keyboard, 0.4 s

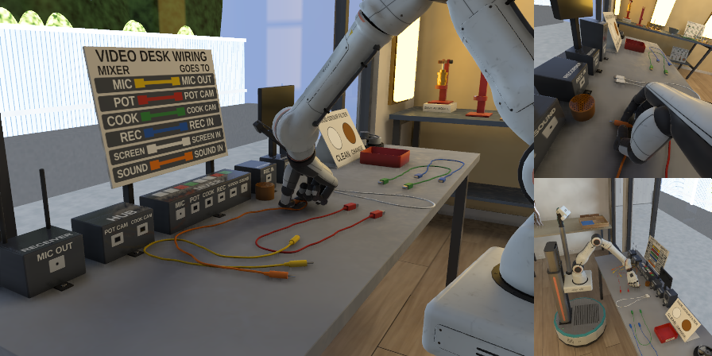R 70 376 1165, -27 93 26, 69 0 72, 0, tips 24 52 153, 26 79 156, 9 61 94, -14 58 84, -30 58 76. Base. Camera 372, 0 25 97, 100 0 0

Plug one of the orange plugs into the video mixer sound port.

> a11 r39 s6 i1 q3 j1 thumb -1 -6 4 index -2 5 4 middle 0 1 -3 ring 0 1 -3 little -1 1 -4
